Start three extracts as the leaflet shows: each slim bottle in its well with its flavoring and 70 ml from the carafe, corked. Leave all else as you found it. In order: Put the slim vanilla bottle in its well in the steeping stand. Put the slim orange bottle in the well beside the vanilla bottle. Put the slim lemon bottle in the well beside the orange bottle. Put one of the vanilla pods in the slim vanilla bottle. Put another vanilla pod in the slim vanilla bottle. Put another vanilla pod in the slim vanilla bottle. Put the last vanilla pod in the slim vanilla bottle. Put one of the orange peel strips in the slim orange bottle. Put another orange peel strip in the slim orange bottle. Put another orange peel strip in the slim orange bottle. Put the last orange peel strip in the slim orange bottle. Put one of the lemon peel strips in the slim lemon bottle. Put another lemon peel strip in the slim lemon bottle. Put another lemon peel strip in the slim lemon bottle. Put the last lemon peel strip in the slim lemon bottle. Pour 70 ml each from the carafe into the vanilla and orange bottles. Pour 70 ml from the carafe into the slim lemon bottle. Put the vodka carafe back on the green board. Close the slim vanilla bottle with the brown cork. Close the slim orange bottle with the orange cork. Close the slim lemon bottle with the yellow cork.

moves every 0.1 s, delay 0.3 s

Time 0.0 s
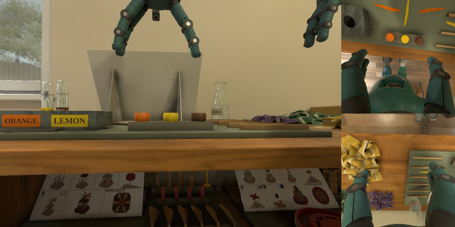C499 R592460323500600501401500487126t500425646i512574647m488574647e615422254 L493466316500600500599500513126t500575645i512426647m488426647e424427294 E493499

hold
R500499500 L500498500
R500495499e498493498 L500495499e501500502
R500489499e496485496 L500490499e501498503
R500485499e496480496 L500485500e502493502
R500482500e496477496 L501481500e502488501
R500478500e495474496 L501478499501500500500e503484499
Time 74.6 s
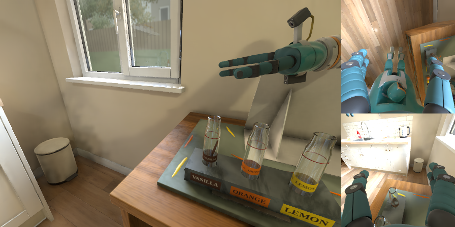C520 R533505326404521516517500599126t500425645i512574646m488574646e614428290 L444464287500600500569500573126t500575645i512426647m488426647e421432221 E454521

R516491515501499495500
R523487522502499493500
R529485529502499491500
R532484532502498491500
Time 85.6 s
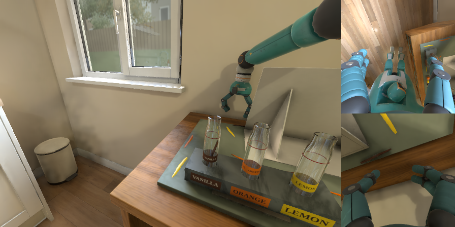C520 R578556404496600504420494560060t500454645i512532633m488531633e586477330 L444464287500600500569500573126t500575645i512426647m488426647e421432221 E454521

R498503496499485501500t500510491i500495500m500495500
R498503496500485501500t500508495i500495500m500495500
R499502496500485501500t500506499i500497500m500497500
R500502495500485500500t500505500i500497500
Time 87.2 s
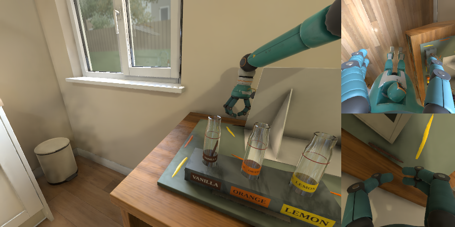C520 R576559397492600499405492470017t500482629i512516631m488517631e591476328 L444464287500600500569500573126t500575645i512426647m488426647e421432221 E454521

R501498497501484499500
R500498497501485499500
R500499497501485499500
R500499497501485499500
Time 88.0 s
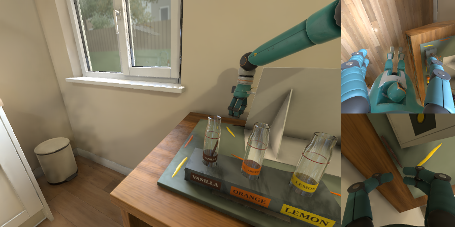C520 R576558395496600499429496429018t500482629i512517630m488517631e594473327 L444464287500600500569500573126t500575645i512426647m488426647e421432221 E454521

R500499498501484499500
R500499498501485499500
R500500498501486499500
R501500498501488499500
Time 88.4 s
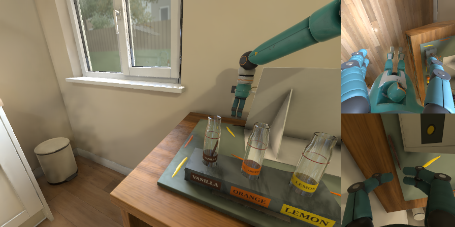C520 R576557394498600499448498415018t500482629i512517630m488517631e595472327 L444464287500600500569500573126t500575645i512426647m488426647e421432221 E454521

R500501498501492499500
R500501499500495499500
hold
hold
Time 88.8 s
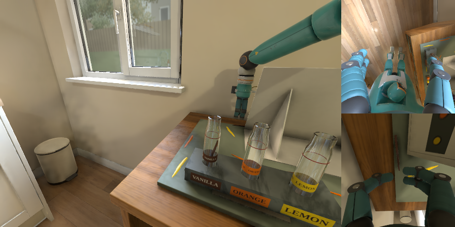C520 R576557393499600501463500407018t500482629i512517630m488517631e596471326 L444464287500600500569500573126t500575645i512426647m488426647e421432221 E454521

R500504500
R500509499
R500516499
R501521499
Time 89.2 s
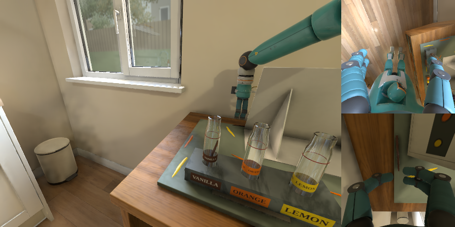C520 R576558393500600500465500406018t500482629i512517630m488517631e595472326 L444464287500600500569500573126t500575645i512426647m488426647e421431221 E454521

R500521499
R500517500
R500512500
R500507500
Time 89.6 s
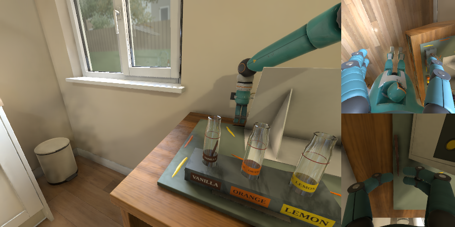C520 R577566392500600500465500406018t500482629i512517630m488517631e594476327 L444464287500600500569500573126t500575645i512426647m488426647e421432221 E454521

R500503500
hold
hold
Rt500505500i500495500m500495500
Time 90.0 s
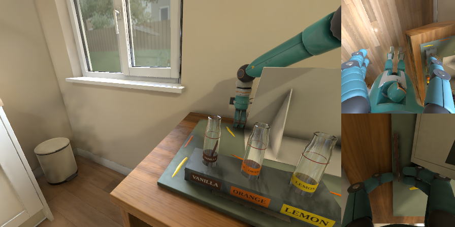C520 R577569393500600500465500406018t500482629i512517630m488517631e593479327 L444464287500600500569500573126t500575645i512426647m488426647e421431221 E454521

hold
R500501500i500495500m500495500
Rt500503500i500495500m500495500
Rt500503500i500495500m500495500
Rt500503500i500495500m500495500
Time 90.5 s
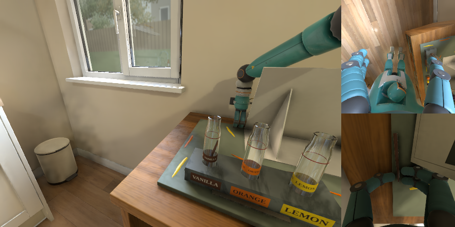C520 R577569393500600500465500406009t500486629i512512630m488513630e593479327 L444464287500600500569500573126t500575645i512426647m488426647e421432221 E454521

Rt500503500i500495500m500495500
Rt500499500i500498500m500498500
Rt500501499m500499499
Rt500502499i500499499m500499499
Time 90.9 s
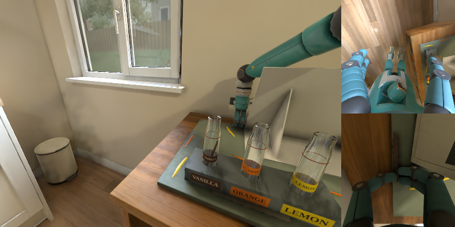C520 R577569393500600500465500406001t500489629i512507630m488507631e593479327 L444464287500600500569500573126t500575645i512426647m488426647e421432221 E454521

R500499500t500503499
R500496500t500503499i500498499m500498499
R500491500
R500487500m500497499
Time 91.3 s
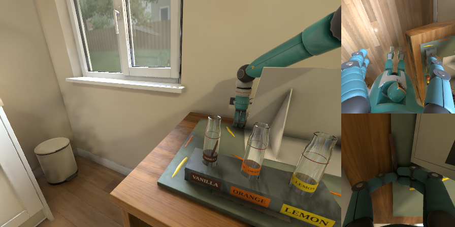C520 R577569392500600500465500406000t500489629i512506630m488507630e593479327 L444464287500600500569500573126t500575645i512426647m488426647e421432221 E454521

R500488501t500503498i500497498
hold
R500499500
Ri500497499
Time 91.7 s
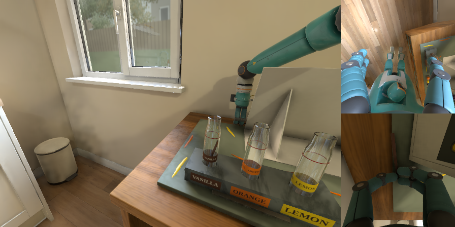C520 R576565392500600500465500406000t500490629i512506630m488506630e594476327 L444464287500600500569500573126t500575645i512426647m488426647e421431221 E454521

hold
R498498500500500501500
R495494499499499502500
R489486498498498504500
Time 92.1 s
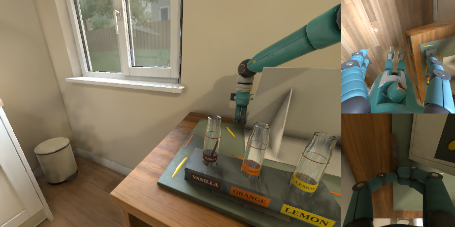C520 R576565392500600500465500406000t500490629i512506630m488506630e595475327 L444464287500600500569500573126t500575645i512426647m488426647e421432221 E454521

R480478496497496508500
R471472492496495511500
R465469489495494513500
R462468487495493513500
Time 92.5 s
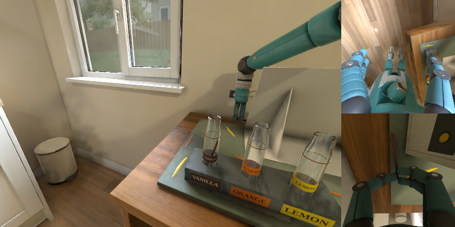C520 R571559391493600498468495405000t500490629i512506631m488506630e595473327 L444464287500600500569500573126t500575645i512426647m488426647e421432221 E454521

R461469485495493513500
R462470483496494513500
R461471480497493512500
R461472478497493511500
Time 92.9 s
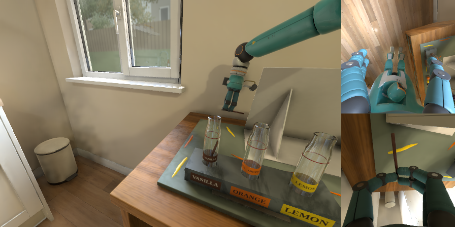C520 R555546386475596489479484404000t500490629i512506631m488506630e596468326 L444464287500600500569500573126t500575645i512426647m488426647e421432221 E454521

R462473478497494510500
R462474477497493510500
R462475475497493509500
R461476473497493508500
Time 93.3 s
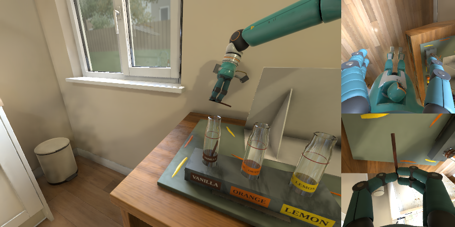C520 R537533376461590482492477403000t500490629i512506631m488506630e598463325 L444464287500600500569500573126t500575645i512426647m488426647e421432221 E454521

R461477473498493507500
R461478472498493507500e493497504
R461479472498493507500
R462479472498493507500
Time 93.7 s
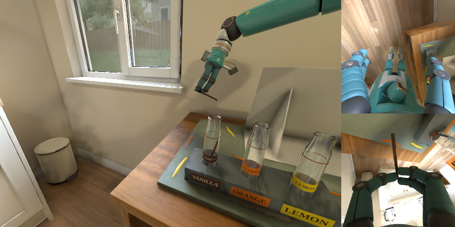C520 R520522364453584474505474404000t500490629i512506631m488506630e597462325 L444464287500600500569500573126t500575645i512426647m488426647e421432221 E454521

R461479471498493507500
R462478471498493508500
R463477471498493508500
R466478472498494508500
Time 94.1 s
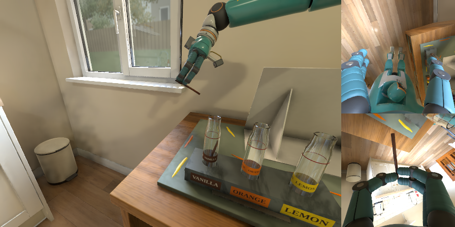C520 R502513352448578467518472406000t500490629i512506631m488506630e593462327 L444464287500600500569500573126t500575645i512426647m488426647e421432221 E454521

R470480474498496507500
R477484480499497506500
R485489487499498504500
R492494493499499502500
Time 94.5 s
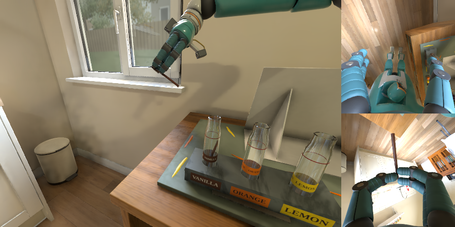C520 R487503339442571460530472409000t500490629i512506631m488506630e588464330 L444464287500600500569500573126t500575645i512426647m488426647e421432221 E454521

Ri500496497
R500500500500500501500
hold
R500500500
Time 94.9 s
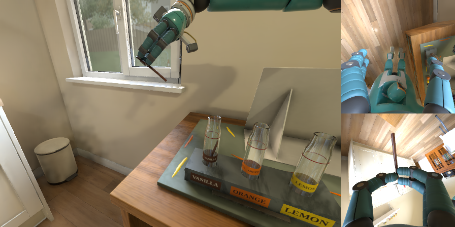C520 R483500335441569458532473409000t500490629i512506630m488506630e586465330 L444464287500600500569500573126t500575645i512426647m488426647e421432221 E454521

B496500495
B486499481
B473499463
B462500450
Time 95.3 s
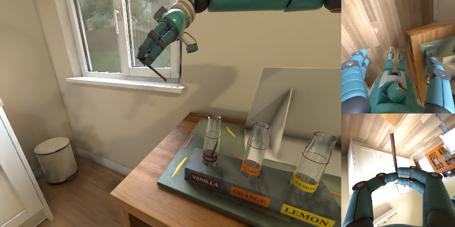C520 R484500335440568458532473409000t500490629i512506630m488506630e587465330 L445465287500600500569500572126t500575645i512426647m488426647e421432221 E454521

B457500444
B460500446
B469499457
B482499475
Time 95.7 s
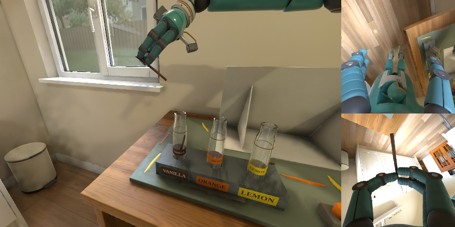C521 R496500330438568461528473408000t500490629i512506630m488506630e598465320 L454464284500600500573500569126t500575645i512426647m488426647e427432219 E454521

B492499488
B489497483
B478494467
B466492450
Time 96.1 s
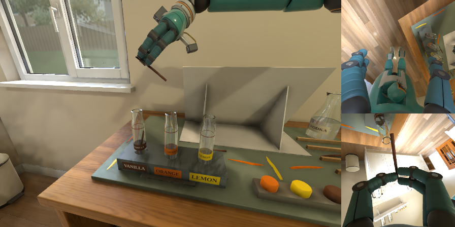C521 R484499335439568459532473409000t500490629i512506630m488506630e587464329 L445463287500600500570500572126t500575645i512426647m488426647e421431221 E454521

B459490442
B460490444
B468492454
B480495470
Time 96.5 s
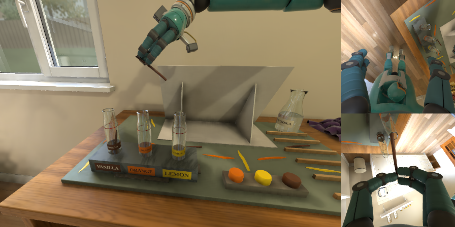C521 R495500336438568462527473408000t500490629i512506630m488506630e598465325 L454465290500600500573500568126t500575645i512426647m488426647e426432225 E454521

hold
hold
hold
hold
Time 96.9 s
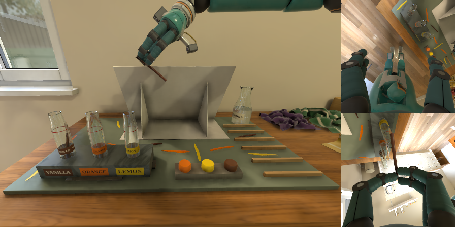C521 R483504333439568459531473409000t500490629i512506630m488506630e585469327 L443468285499600500570500572126t500575645i512426647m488426647e418436220 E454521

hold
hold
hold
hold
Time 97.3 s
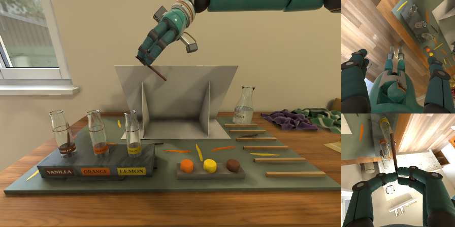C521 R483499337440568458532473409000t500490629i512506630m488506630e586464331 L444464289500600500569500572126t500575645i512426647m488426647e420431223 E454521

R494500499500499502500
R488500497500498504500
R476502496499497507500
R465504495498496511500
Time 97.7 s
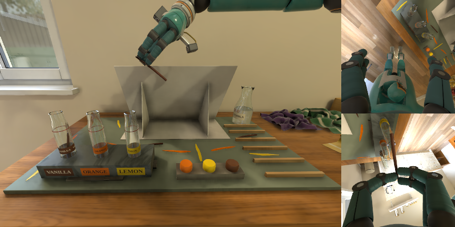C521 R481504333439568458532473409000t500490629i512506630m488506630e585469327 L443468285500600500569500572126t500575645i512426647m488426647e419436219 E454521

R456506493498495514500
R451507492499495516500
R449508491499495517500
R449509490499496517500
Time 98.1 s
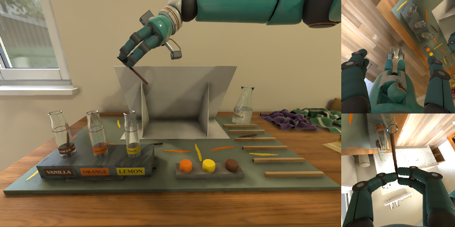C521 R466505331433557453542477412000t500490629i512506630m488506630e575478331 L443468285500600500570500572126t500575645i512426647m488426647e419436219 E454521

R449510491499497517500
R450511491499497517500
R455511492500498516500
R461510493500498514500
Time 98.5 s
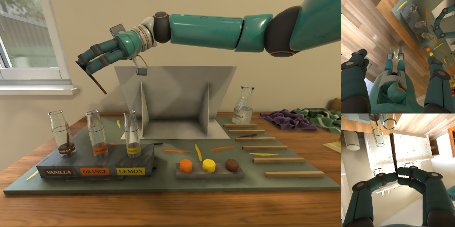C521 R444509326424538447552488416000t500490629i512506630m488506630e558493331 L443468285500600500570500572126t500575645i512426647m488426647e419435219 E454521

R473508495500499510500
R484505497500500506500
R493502499
hold
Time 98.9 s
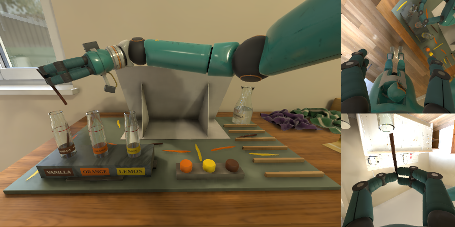C521 R427513323420523444557499418000t500490629i512506630m488506630e543504327 L443468285500600500570500572126t500575645i512426647m488426647e419436219 E454521

R500500500
L500500500
R500501500
R499503499
R499506498
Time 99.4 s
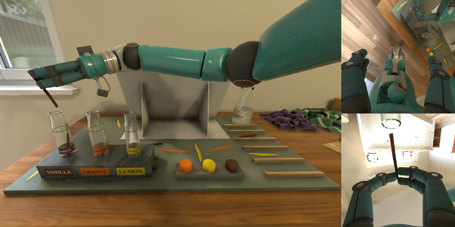C521 R425513323419521445557500418000t500490629i512506630m488506630e541505327 L443468285500600500570500572126t500575645i512426647m488426647e419436219 E454521

R499513498
R499519499
R500523501
R501522502
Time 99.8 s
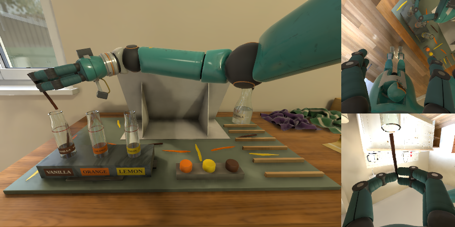C521 R425516323419521445557500418000t500490629i512506630m488506630e541507326 L443468285500600500570500572126t500575645i512426647m488426647e419435219 E454521

R502517502
R501511502t500503499i500498499m500499500
R500505501t500501500i500499500
Rt500499500i500501500m500501500
